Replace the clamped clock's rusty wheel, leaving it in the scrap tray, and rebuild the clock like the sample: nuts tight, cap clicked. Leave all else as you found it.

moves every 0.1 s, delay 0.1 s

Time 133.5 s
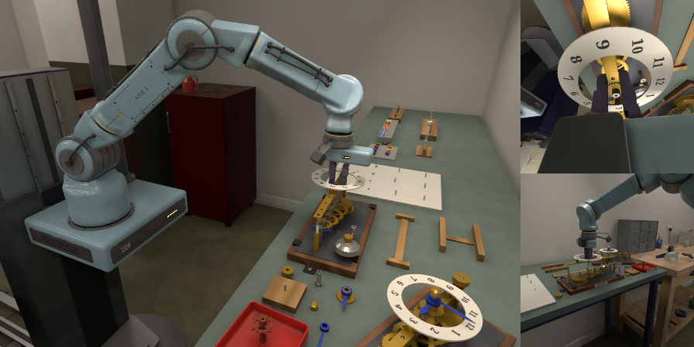C523 R546588432500600500589500455015e470507432

R500505500
R500505500
R500505500
R500505500
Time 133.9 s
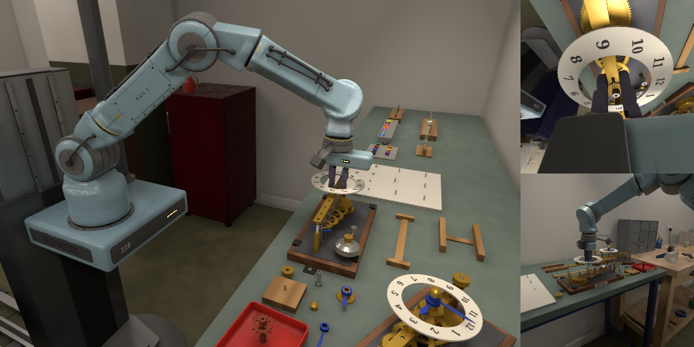C523 R546590432500600500590500455015e471508432

R499505500
R500505500
R500505500
R500504500
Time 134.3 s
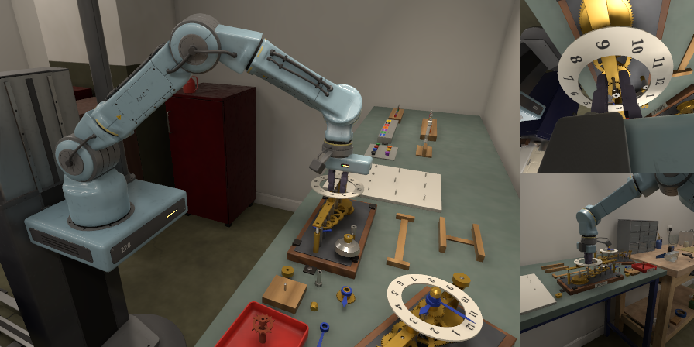C523 R546593432500600500589500455015e472509432

hold
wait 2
R500500500
R500502500
R500504500
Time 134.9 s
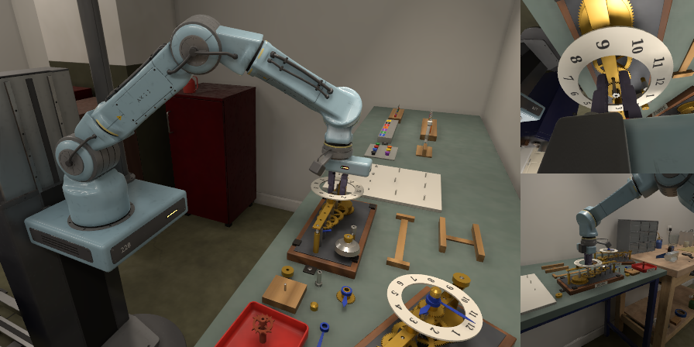C523 R546594432500600500589500455015e472509432

R500505500
R500506500
R500505500
R499504500
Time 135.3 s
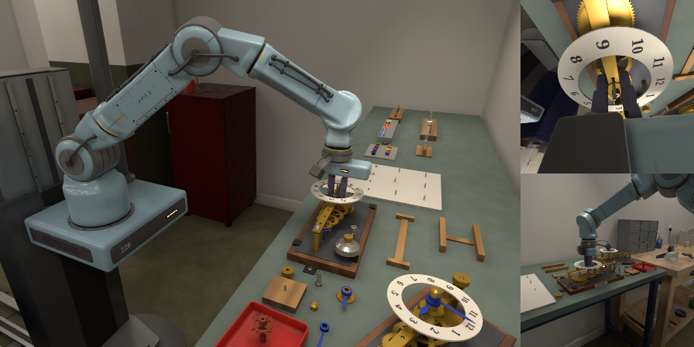C523 R546596432500600500590500455015e473510431

hold
hold
R500502500500500500510
R500502500500500500506
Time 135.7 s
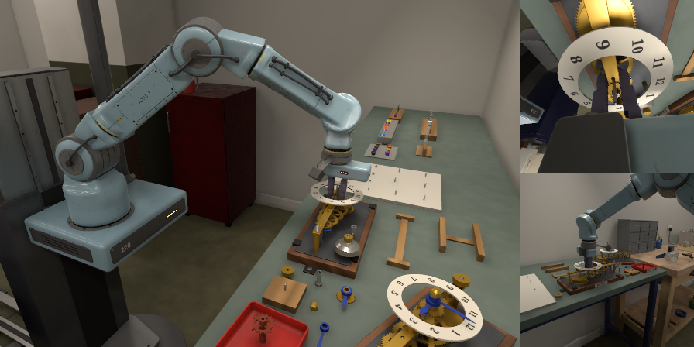C523 R546597432500600500590500455015e473510431

hold
hold
R500499500
R499496500
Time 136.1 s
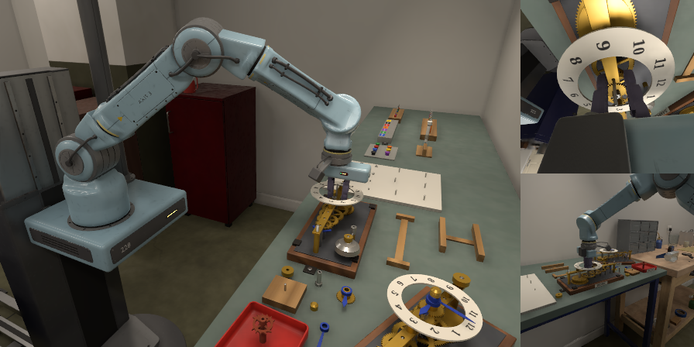C523 R546598432500600500590500455022e473510431

R498491501
R498483501
R500477503
R502480511
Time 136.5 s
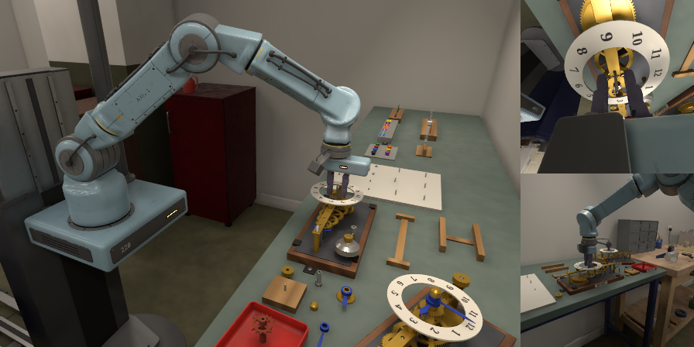C523 R546592433500600500589500455022e471508432

R503490522
R505499535
R507502545501500500511
R508503549
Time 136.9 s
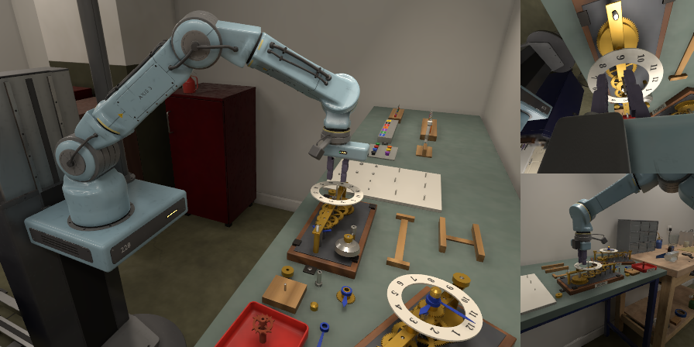C523 R547588444500600500590500456022e471507437

R508504548
R506514541
R505527532
R504536525
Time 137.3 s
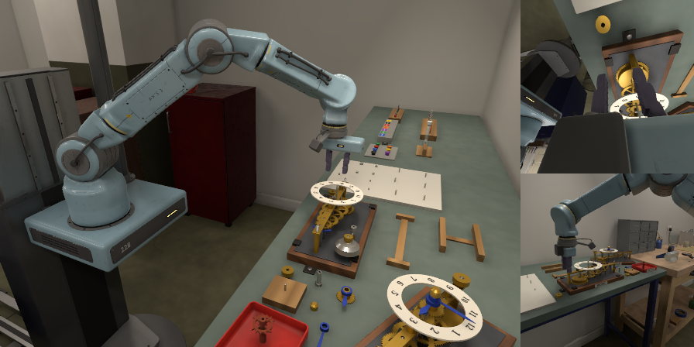C523 R550593463500600500590500455033e475511447

R503540522
R502532515
R502522510
R501510505
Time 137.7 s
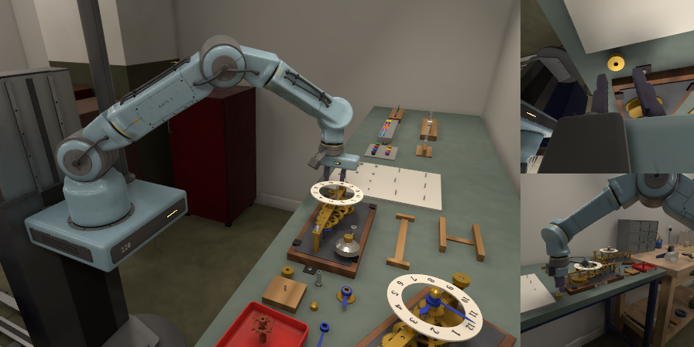C523 R552608471499600500590501455033e481519452

R500504502
hold
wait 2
R500506500
R501512500
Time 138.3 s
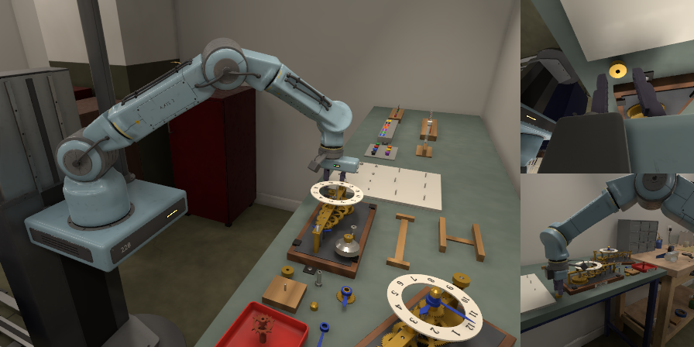C523 R552609472500600500589500455033e482521453

R502512499
R503507499
R502504499
hold
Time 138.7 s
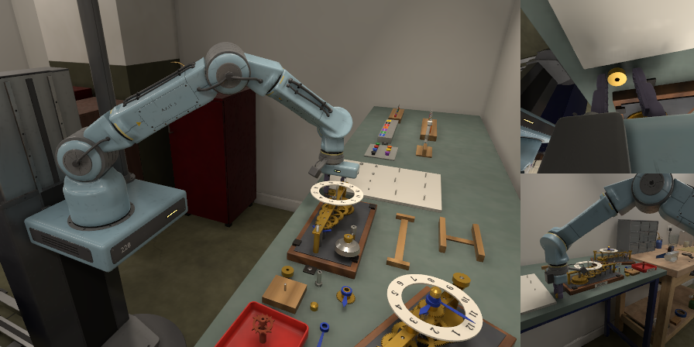C523 R553614472500600500589500455033e484523453

hold
R500499500499500500467
hold
hold
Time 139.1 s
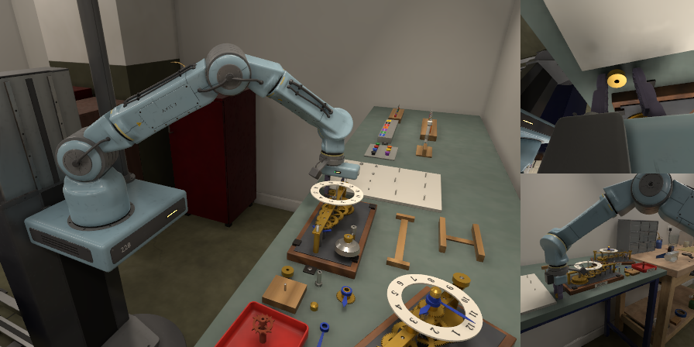C523 R553614472500600500589500455033e484524453

hold
hold
hold
hold
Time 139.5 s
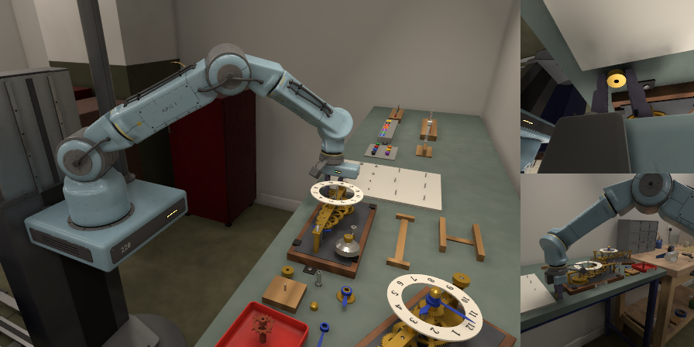C523 R553614472500600499589500455023e484524453

hold
R500492500
R500483500
R500475500
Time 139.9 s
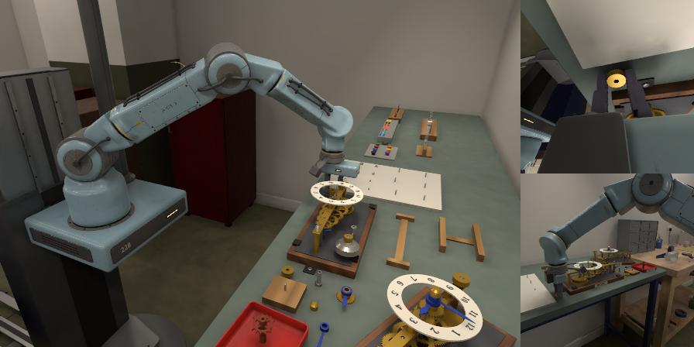C523 R553612472500600500589500455023e484523453

R500472499500498500500
R501472494500490500500
R502476487500481500500
R504479479500470500500
